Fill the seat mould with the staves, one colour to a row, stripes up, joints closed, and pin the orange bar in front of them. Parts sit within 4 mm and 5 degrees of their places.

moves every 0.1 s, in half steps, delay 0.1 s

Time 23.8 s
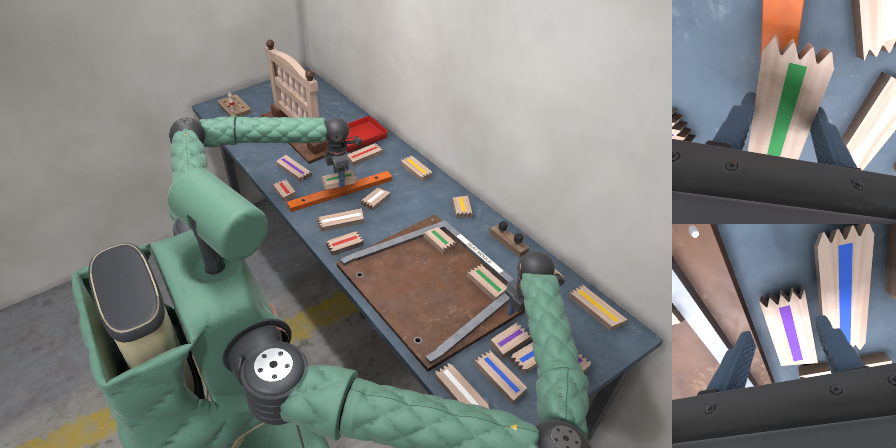C543 R610814484500600500553500415063e583747360 L487813646500600500523501403054e361748636

L592496406500540500500e609510519
L594496404500542500500
L593494408500542498500
L591496408500542498500
L591496408500542500500e623512500
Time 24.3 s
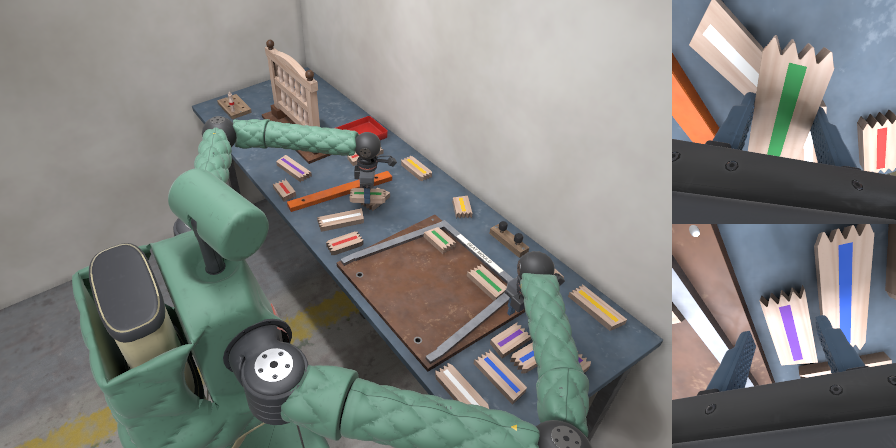C543 R609814484500600500553500415063e583747360 L515813619500600500480500402054e393752640

L591496408500540500500e625508495
L593496408500540500500e626512489
L591498408500542500500e627510483
L594496404500542498500e632510475
L592494406500542498500e624512470
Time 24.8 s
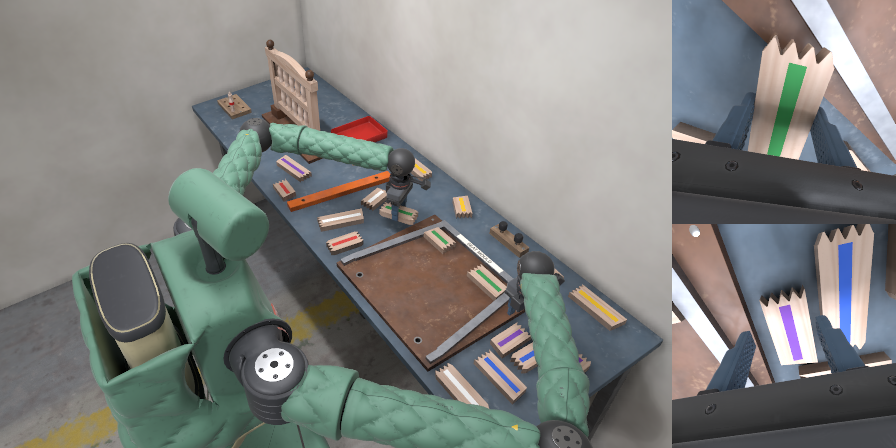C543 R609814484500600500553500415063e583747360 L540814594499600500444500417054e424753637

L594494406500542498500e627514463
L594496406500542500500e628508457
L589498410500536500500e625508450
L587500414500530498500e615512447
L582504417500520498500e605512446
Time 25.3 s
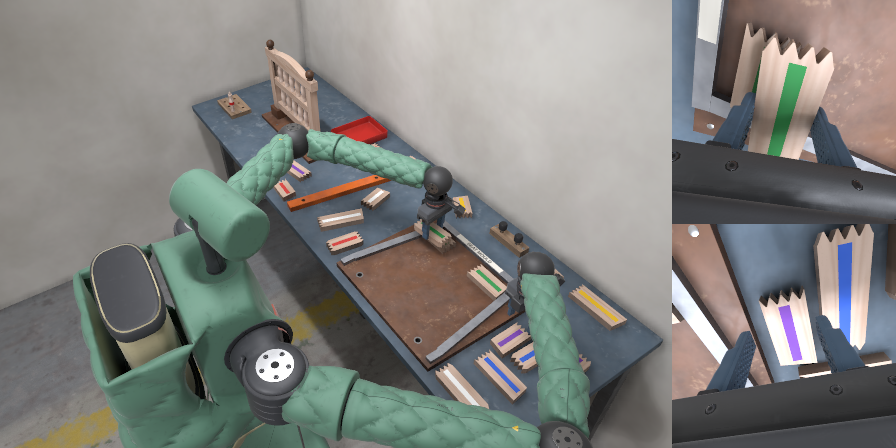C543 R610814484500600500553500415063e583746360 L565814570499600500418499442054e456755626

L573508428e593514446
L557506442e576514453
L537502462e550514466
L516500482e526510481
L502498496
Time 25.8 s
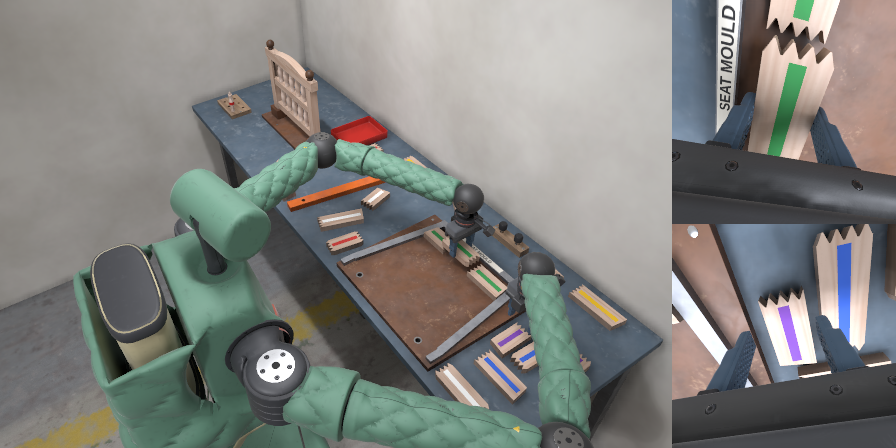C543 R610814483500600500553500415063e583746360 L581816554500600500415500447054e471756616

L498496502498502500500
hold
L498498500500500500500
hold
L496498500
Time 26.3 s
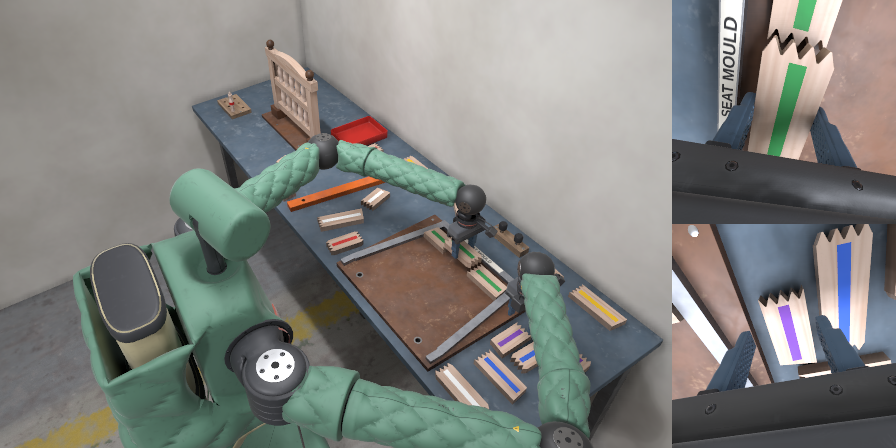C543 R610814483500600500553500415063e583746360 L581816554500600500415500448054e471756616

L496510502
L498526504
L498534502
L498534500500500498500
L498524500
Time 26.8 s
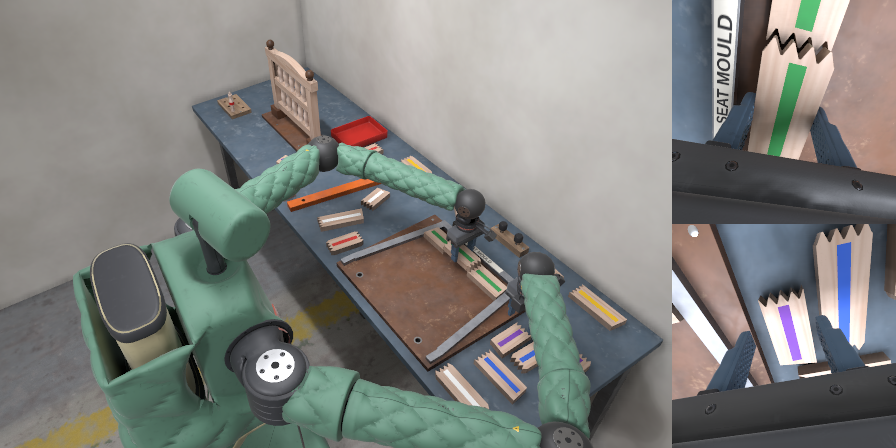C543 R610814483500600500553500415063e583746360 L581821554500600500415500448054e471759616

L498512502500500500513
L498502502
hold
hold
L498494500
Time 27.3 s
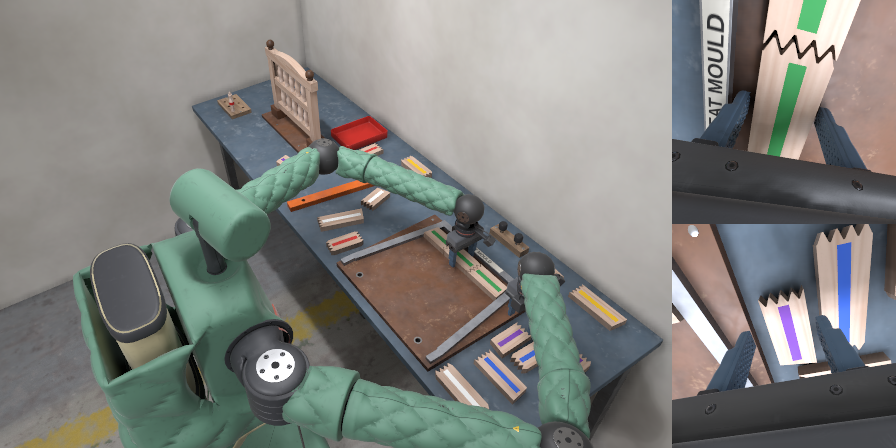C543 R610814483500600500553500415063e583746360 L581825554500600500415500448067e471761616

L498474500
L493454507500498500500e504480500
L477448540500488498500
L461456576500476498500
L449474605500466500500
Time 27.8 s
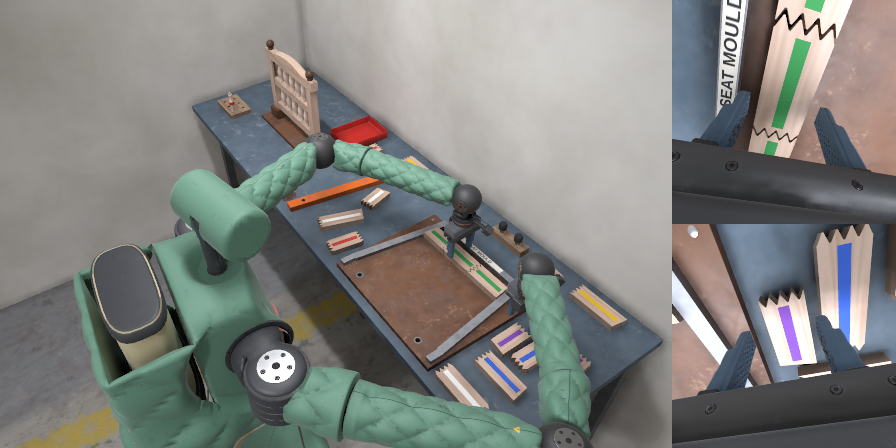C543 R610814483500600500553500415063e583746360 L577816562501600500420501440067e464756621

L444488616500462500500e427498540
L440496620500460500500e421498539
L440496620500460500500e421500535
L442496620500460500500e426502530
L442496620500460500506e433502524
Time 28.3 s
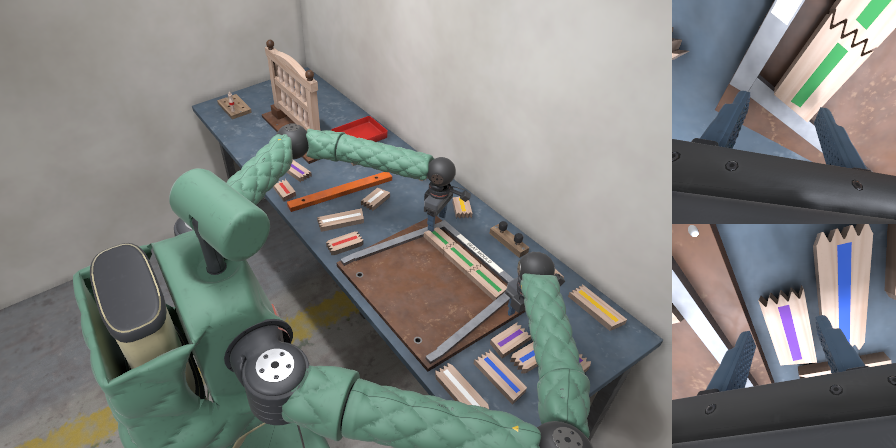C543 R609814484500600500552500415063e583746360 L564815591501600500443501418067e446755630

L440498620500460500500e431502522
L440498618500462500500e435500519
L442496620500460500500
L442496618500460500500
L442496616500462500500
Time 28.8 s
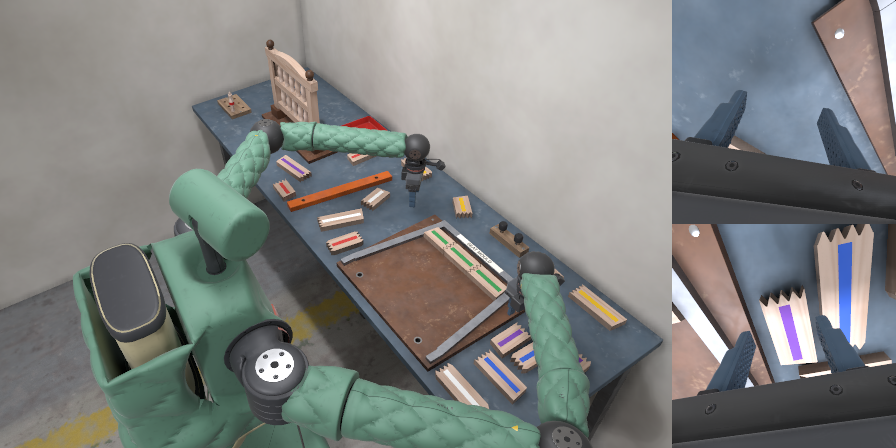C543 R609814484500600500553500415063e583747360 L547815627501600500481500402073e420754638

L442496616500462500500e457500507
L442494618502460500500e463494506
L444494616502462500500e469494504
L442496616500460500500
L442496614500460500500
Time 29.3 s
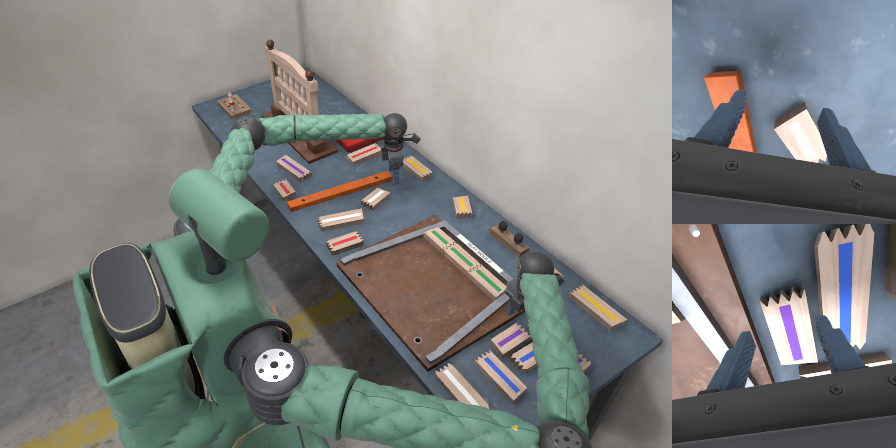C543 R609814484500600500553500415063e583747360 L533815656501600500514500401073e408752640

L442494618502460500500
L442494616502462500500e492502499
L442494614502466500500e500498500
L444494612500470500500e506500499
L447496605500480500500e516504500
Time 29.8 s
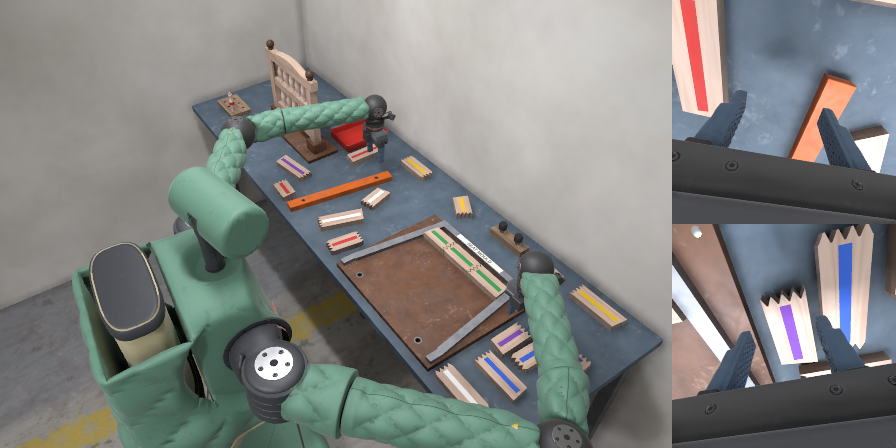C543 R609814484500600500553500415063e583746360 L518814687500600500547500412073e399752640

L453492595
L463494574502498500500
L474496547
L487496523
L495496505
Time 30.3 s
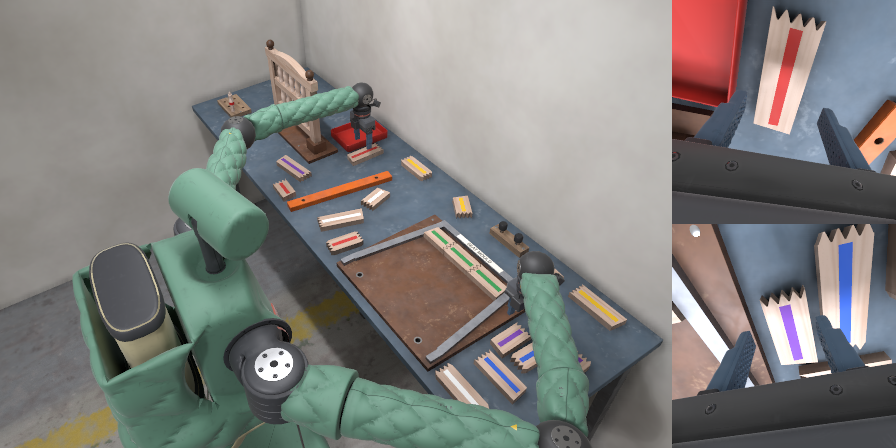C543 R609814484500600500553500415063e583747360 L508814708500600500553499415073e400752640

hold
hold
L502512498502500500500
L502532498
L504550496
L504558496500502500500
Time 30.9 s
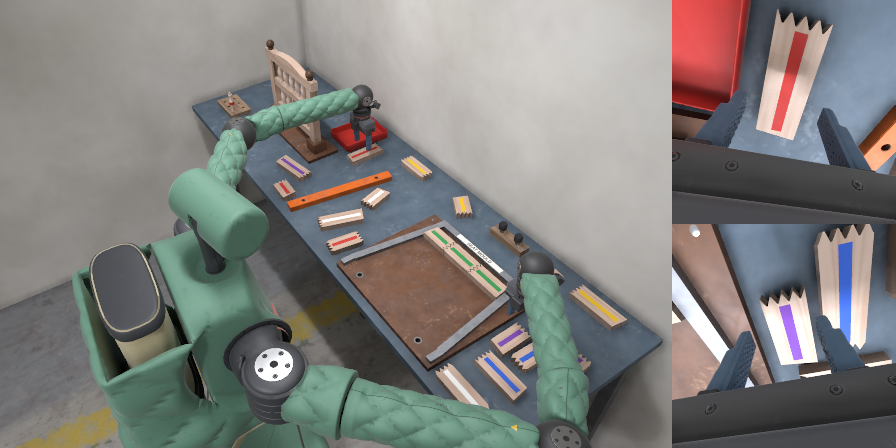C543 R609814484500600500553500415063e583747360 L508818708500600501553500415073e400753640

L502548498e531520496
L498532498502500500468e530512500
L498514498
L498502498500500500500
hold
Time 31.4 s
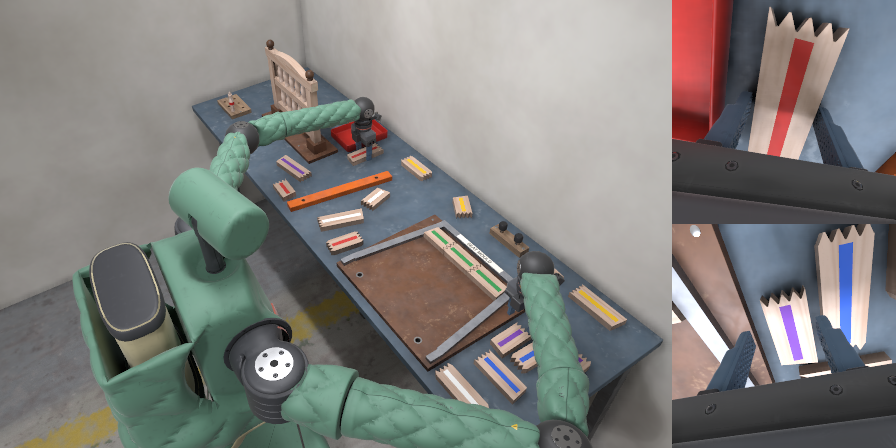C543 R609814484500600500553500415063e583746360 L509830708500600501552501415055e402756640

L498492498
L500472496
L501446494
L505424474500508500500
L512416449500518500500
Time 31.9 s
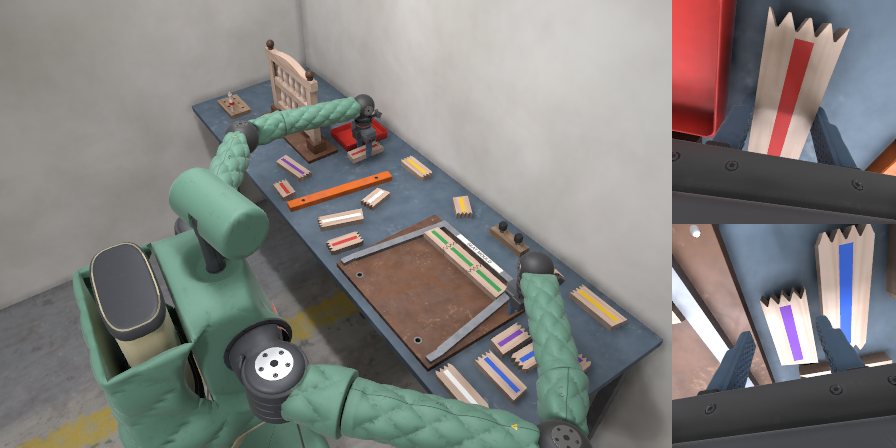C543 R609814484500600500553500415063e583746360 L509823708500600500552501414054e400754640

L526442414500530500500e498488500
L535474387500538500500e502496500
L541492372500544500500e510502501
L539498372498546502500e516502500
L539498372498546502500
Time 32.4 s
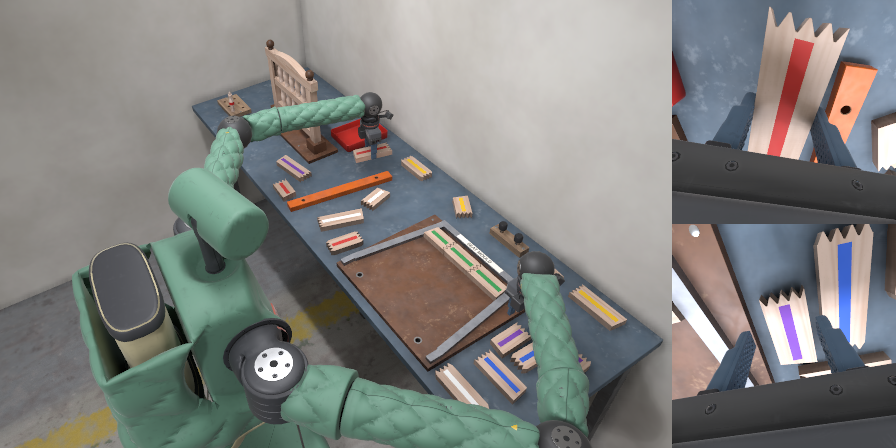C543 R609814484500600500552500415063e583747360 L516813685500600502526501403054e396751640

L540496368498546500500
L540498368500546500500
L539498372500546500500e540504499
Re503500510 L542498368498546500500
L539496372498544500500e553506496
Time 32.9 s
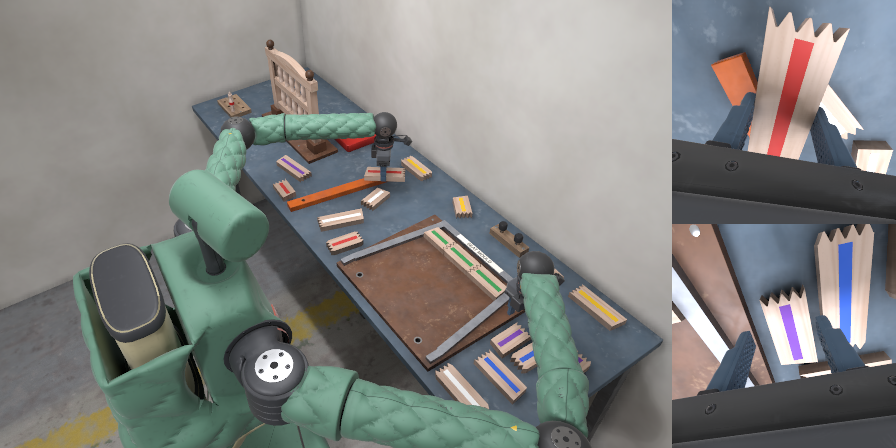C543 R609814484500600500553500415063e583747360 L527814651500600501483501401054e400752640

L539496372500544500500
L537502371500546502500
L539496372498546502500
L540498368498546500500e576510489
L540496370500546500500e582508486
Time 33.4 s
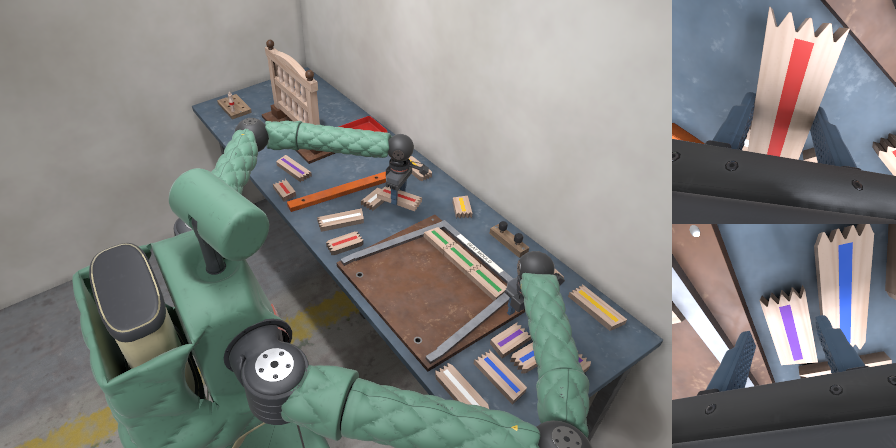C543 R609814484500600500553500415063e583747360 L538814614499600501441500419054e416754638

L540496370500544500500e589504482
L537500377500538500500
L536500379500534500500
L533504387498522500500
L530508397498510500500e582514471
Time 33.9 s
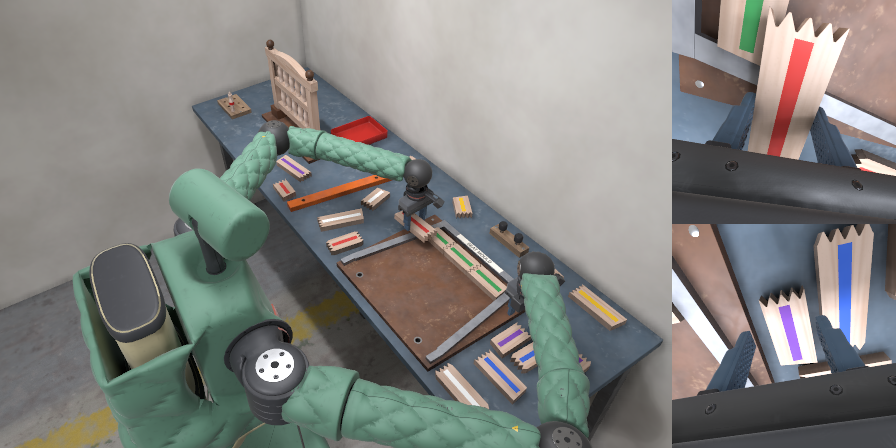C543 R609814484500600500553500415063e583747360 L548815583500600501417500444054e433755635

L523508420
L516502446
L505502470
hold
L498496500
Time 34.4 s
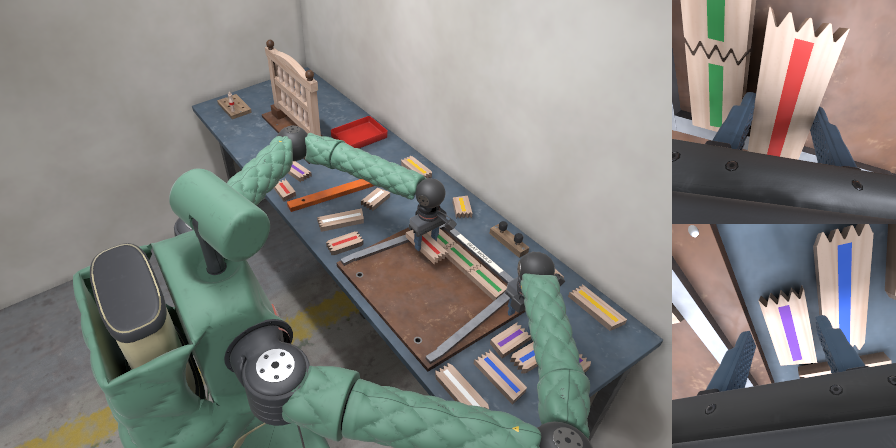C543 R610814484500600500553500415063e583747360 L554817564500600501415500448054e446757630

hold
hold
hold
L496498502
L496498504
hold
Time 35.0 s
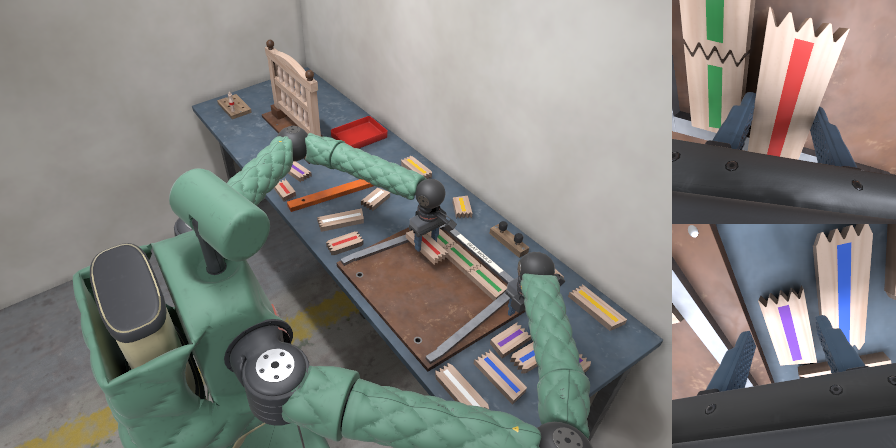C543 R610814484500600500553500415063e583747360 L554817564500600500415500448054e446757630

hold
hold
L500518498
L502538500
L509538507
L516522514500500498500
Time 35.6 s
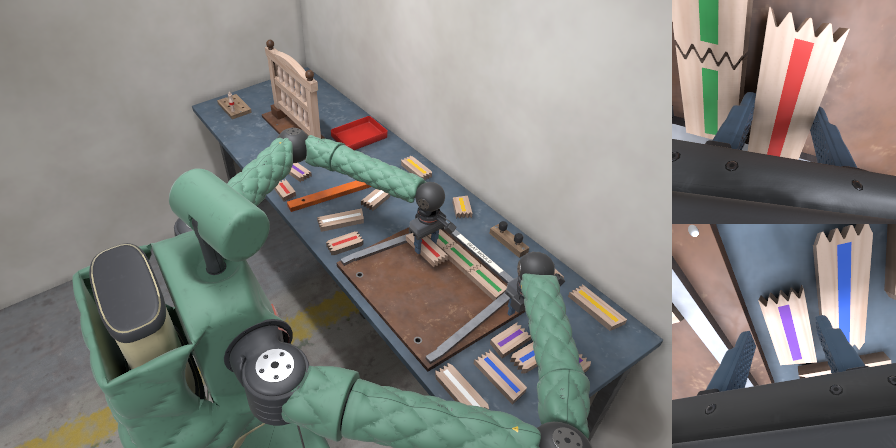C543 R609814484500600500553500415063e583747360 L554821564499600500415500448054e446759630

L514510514
L507502509500500498530
L502498504500500500500
hold
hold
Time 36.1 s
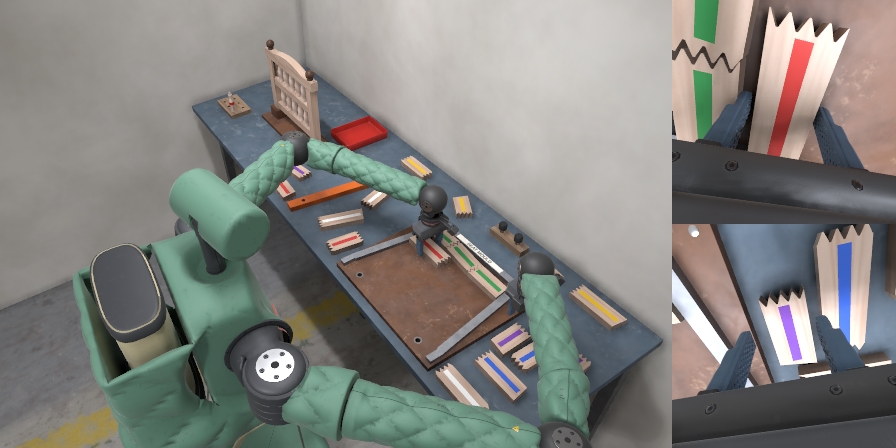C543 R609814484500600500553500415063e583747360 L557825567500600500415500448075e447761629

L498494500
L496480498
L488464499e504484500
L464452518
L437452541
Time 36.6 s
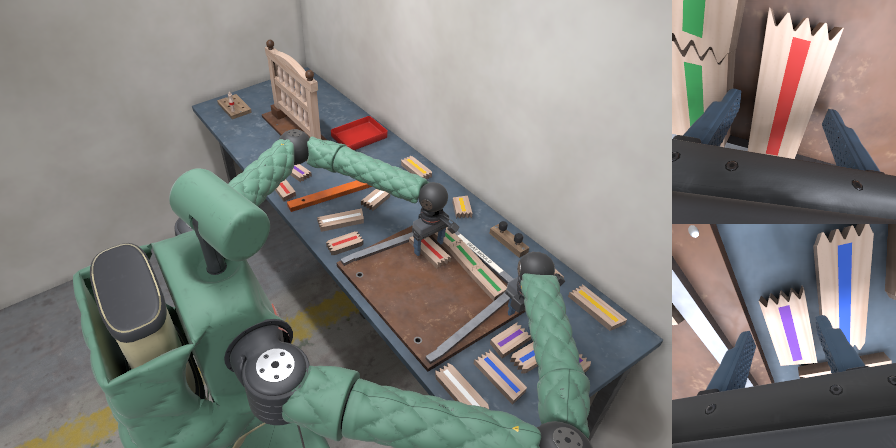C543 R610814484500600500553500415063e583747360 L556821567500600500415500448084e446759630

L412466560
L399486571500502500500
L392496576e382492528
L390498580500502500500e374490523
L390496578e375494516
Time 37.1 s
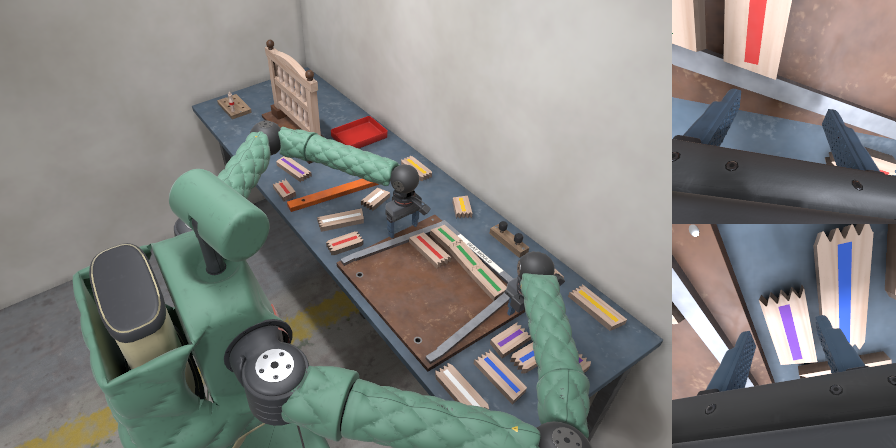C543 R609814484500600500553500415063e583747360 L534815583500600501414501449084e420754638

L390496576500502502489e376494510
L390496576e381490502
L392498576e382490496
L393496574500502500500e380486490
L393496574
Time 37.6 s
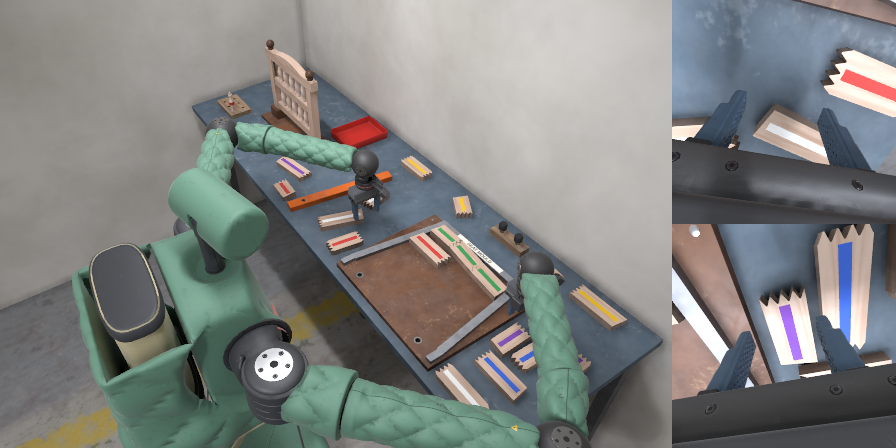C543 R609814484500600500553500415063e583747360 L504815604500600500414500450073e383751640

L395494574
L395496574
L392496576500502502500
L390496576
L393494574502502500500
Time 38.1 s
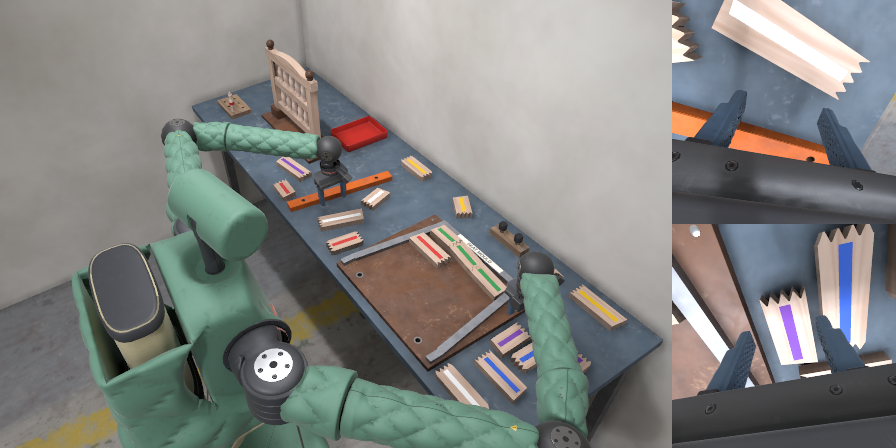C543 R609814484500600500553500415063e583747360 L475815625500600500413500451073e349747632

L395496572
L393496574
L399496571
L403494567e442492465
L410496562e448496466
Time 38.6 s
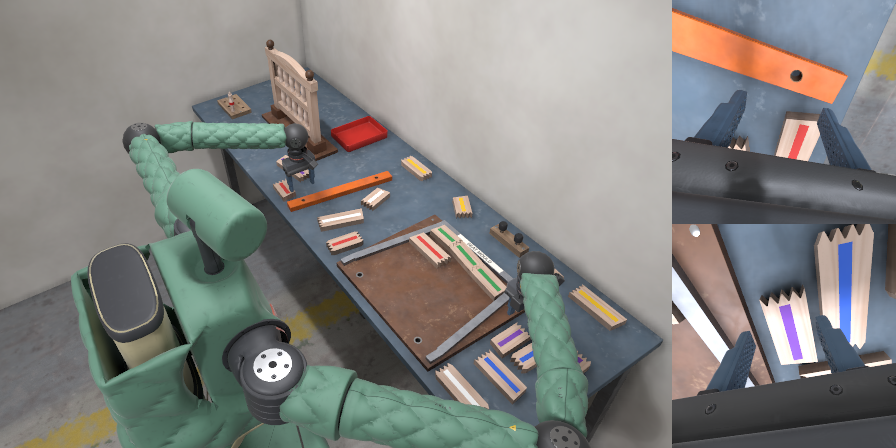C543 R609814484500600500552500415063e583747360 L444814647500600500412500452073e320741618

L432496548e468498478
L452496533
L476496513500502500500
hold
L500496498
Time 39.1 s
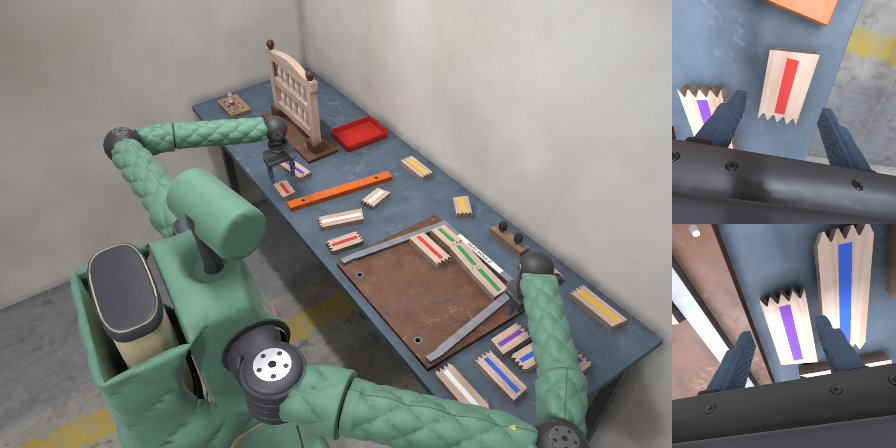C543 R609814484500600500552500415063e583747360 L431814657500600500412500452073e313740613

hold
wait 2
L500496496
L503494494
hold
hold
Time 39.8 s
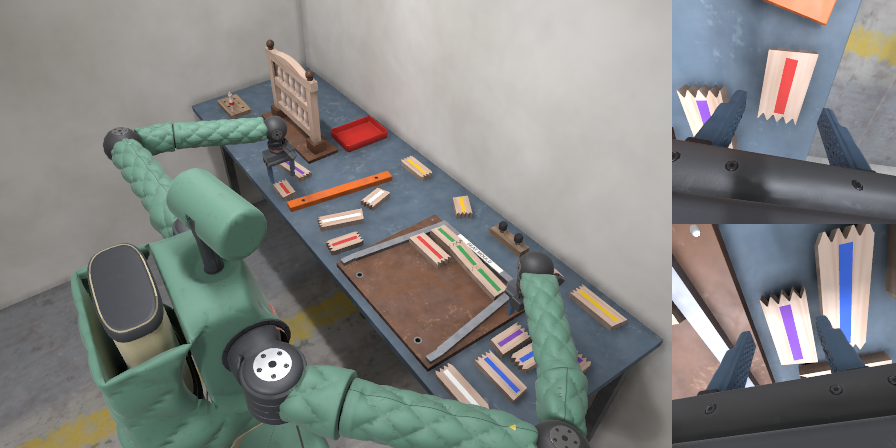C543 R609814484500600500553500415063e583747360 L431814657500600500412500452073e313740613

L498498498
hold
L498506498
L498522498
L498540498
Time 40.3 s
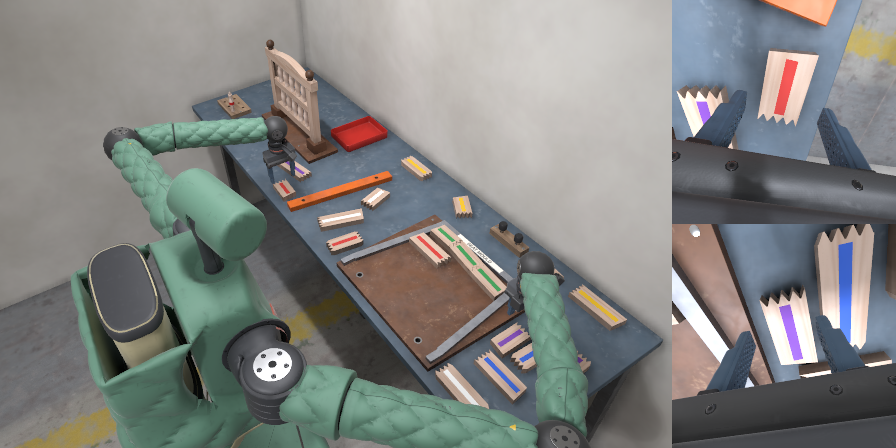C543 R609814484500600500553500415063e583747360 L431815657500600500412500452073e313740613

L498556498500498502500
L498556498
L498544498
L498524498502500498468
L498508498
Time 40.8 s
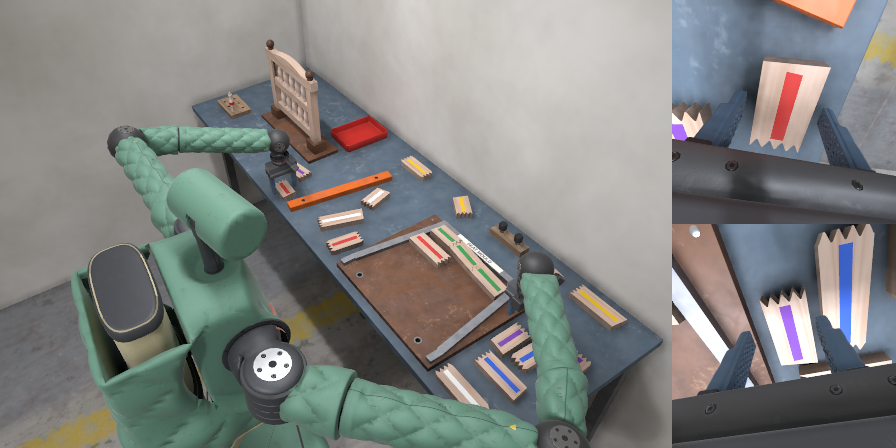C543 R609814484500600500553500415063e583747360 L431828657499600500412499452073e316740615

L498498498500500500500
hold
hold
hold
L500484498
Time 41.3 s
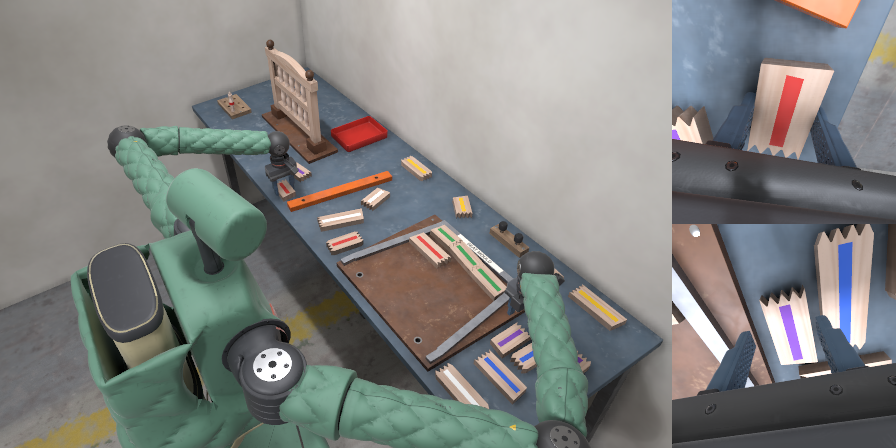C543 R609814484500600500553500415063e583747360 L431830657500600500412500452054e316740615

L500460498
L509436489e502508502
L525418473
L550428452
L575460428
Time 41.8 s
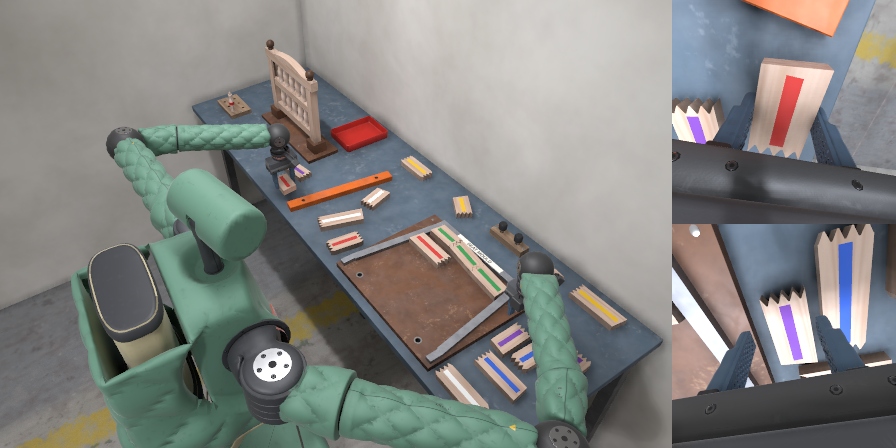C543 R609814484500600500553500415063e583747360 L433818654500600500412500452054e315741614

L595486412
L597496411500498500500
L598498407
L595496409
L598496407
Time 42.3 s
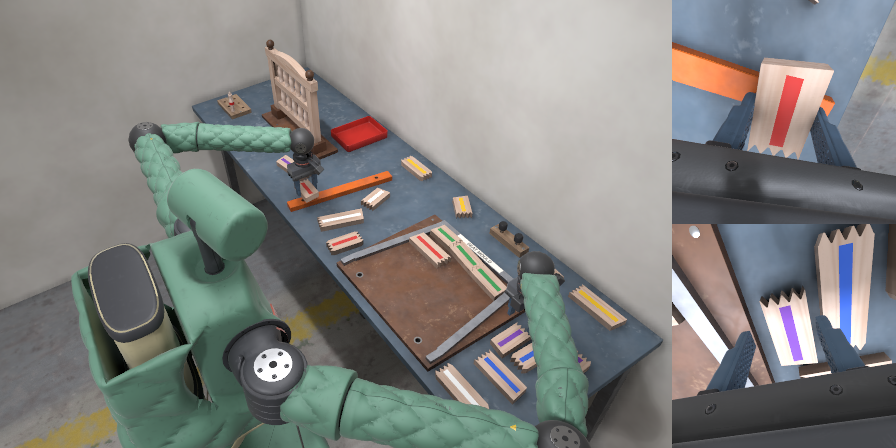C543 R609814484500600500553500415063e583747360 L457814633499600500413500451054e332744625

L598498407e617520548
L598498407500498500500e624518545
L600496407e628516541
L597496409e633518534
L595494411e636518526
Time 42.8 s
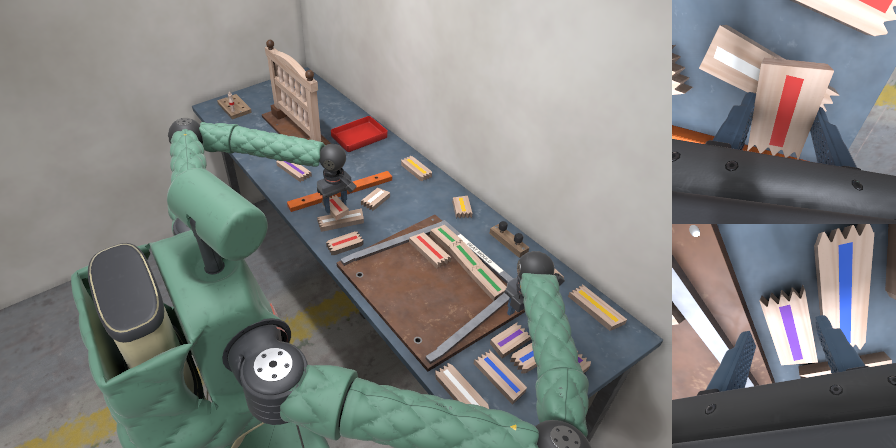C543 R609814484500600500553500415063e583747360 L486814606499600501413500450054e368749638

L598496407e643516521
L595496409500498498500
L598496407
L595498411
L595496409e647516487
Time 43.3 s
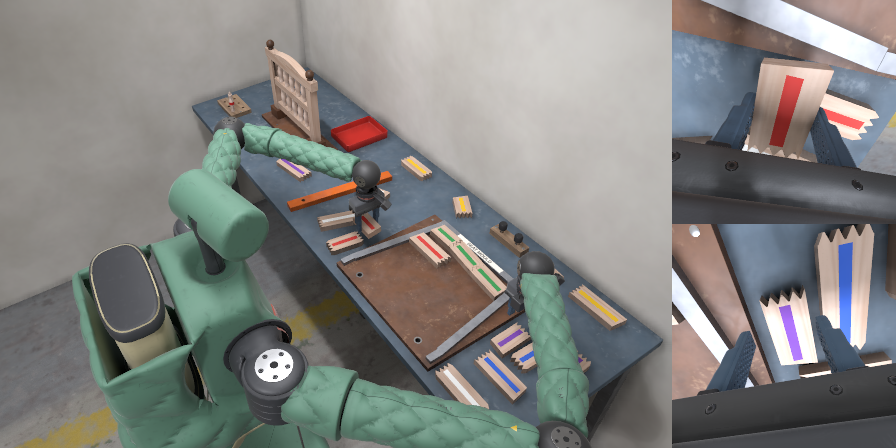C543 R609814484500600500553500415063e583747360 L510814584500600501414500449054e397753640

L597496409500498500500e647514479
L597496409e642512472
L597498409e643512463
L597496409e638512456
L597496409e635516447
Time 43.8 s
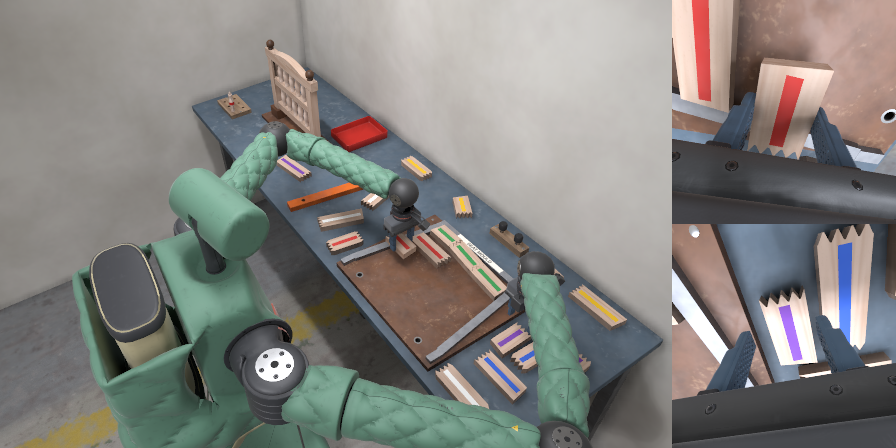C543 R609814484500600500553500415063e583747360 L539814557499600501414499448054e442756632

L595496411500498498500e628510443
L595498411
L593498412
L593498412
L588502418e601508425
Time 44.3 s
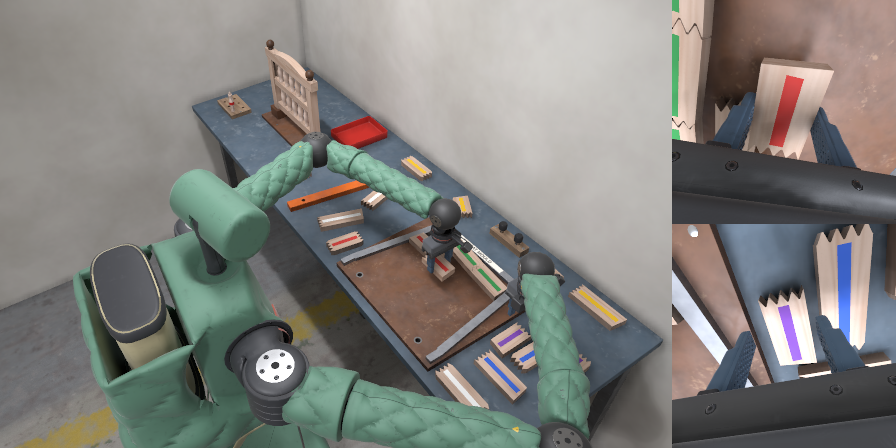C543 R610814483500600500553500415063e583747360 L563814535499600501415500448054e468757618

L581506425e589506428
L568508436498498498500
L550506454
L529502473
L509498491
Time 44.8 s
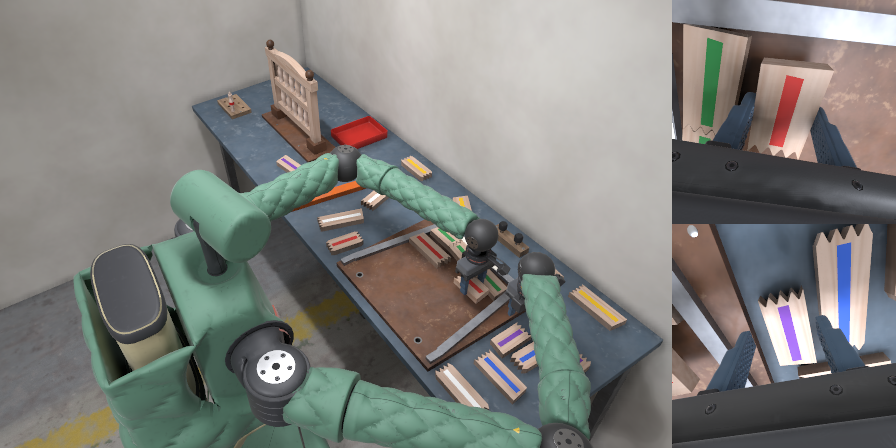C543 R610814483500600500553500415063e583747360 L583816516499600500415500447054e489759601

hold
hold
hold
L498498500
L496498502
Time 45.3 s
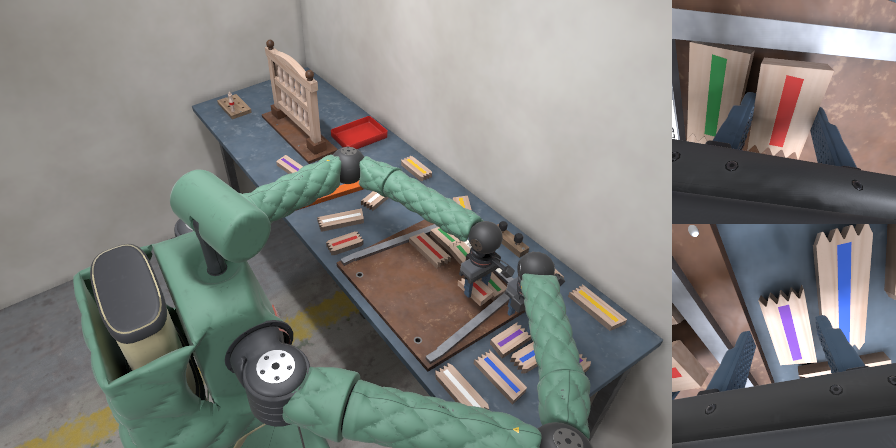C543 R610814483500600500553500415063e583747360 L585816515500600500415500447054e491759600

L496498504
hold
hold
hold
L496520500
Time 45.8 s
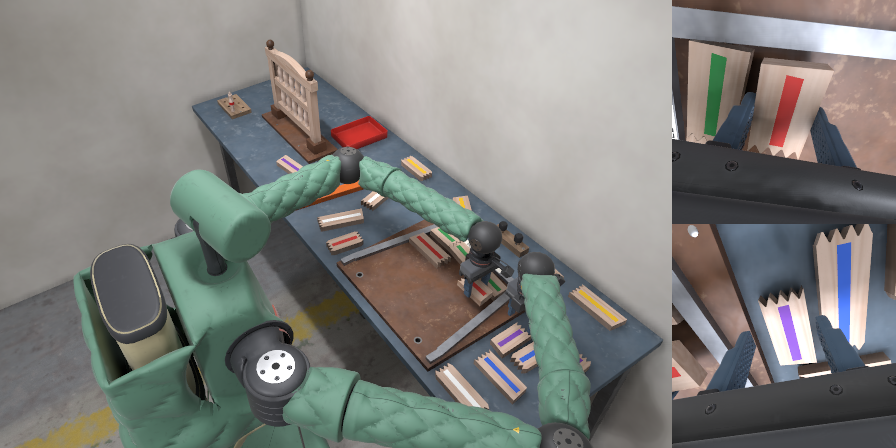C543 R610814483500600500553500415063e583747360 L585817516500600500415500447054e490759600

L496540500500502500500
L505540505
L517524510
L517512508
L509502505500500498530
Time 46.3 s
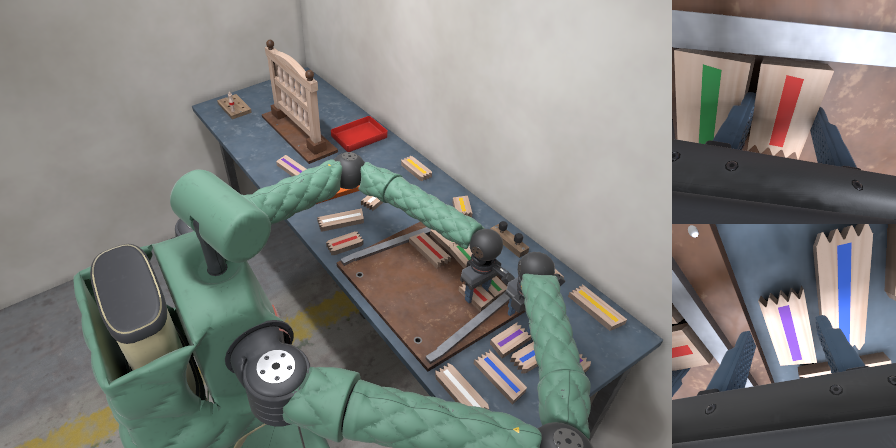C543 R610814484500600500553500415063e583747360 L587825517499600500415500448054e491763599

L504498502
hold
hold
L498494502
L494482499
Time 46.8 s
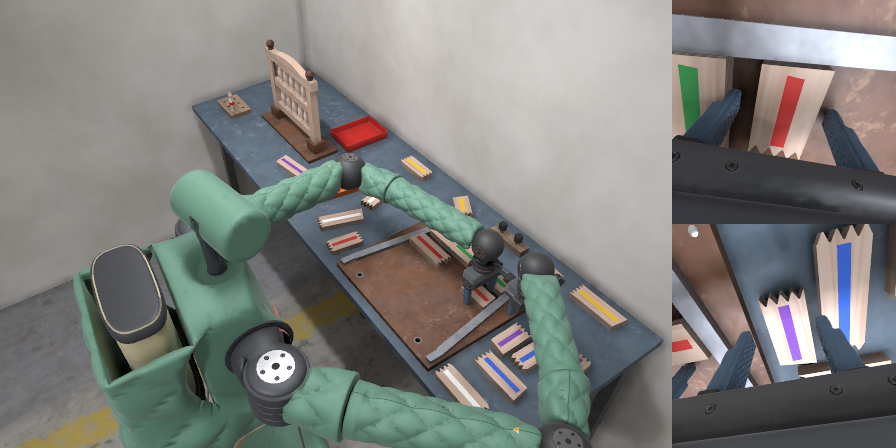C543 R610814484500600500553500415063e583747360 L588825517500600500415500448084e491764599

L488466499500498500500e504484498
L468450512500488500500
L446444532500476500500
L419462553500462500500
L400484567500452500500
